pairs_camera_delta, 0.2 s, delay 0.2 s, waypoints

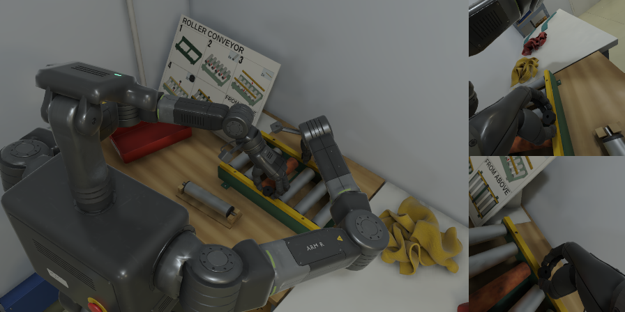R 212 0 1298, -1 69 73, 27 -70 66, 20, tips 15 30 124, 24 66 125, 6 64 124, -10 40 61, -21 40 55. L 91 93 1209, -2 68 73, -88 -36 31, 30, tips 15 -24 124, 24 -69 125, 6 -70 125, -10 -42 56, -22 -42 51. Base. Camera 1026, 1 -68 -73

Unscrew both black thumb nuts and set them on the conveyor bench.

R: rotation rx=+0.7 ry=-28.3 rz=-30.0 grip=-14 thumb thumb_x=+2 thumb_y=+28 thumb_z=-11 index index_x=-2 index_y=-15 index_z=-5 middle middle_x=+0 middle_y=-11 middle_z=-5 ring ring_x=+0 ring_y=+1 ring_z=-3 little little_x=+0 little_y=+0 little_z=-2 | L: position x=+2 y=+0 z=+0 rotation rx=-0.7 ry=+28.7 rz=+30.3 grip=-2 thumb thumb_x=+0 thumb_y=-2 thumb_z=+0 index index_x=-1 index_y=+2 index_z=+1 middle middle_x=+0 middle_y=+3 middle_z=+0 ring ring_x=+0 ring_y=+1 ring_z=+9 little little_x=+1 little_y=+3 little_z=+8 | base forward=+0 left=+0 turn_left=+0.0
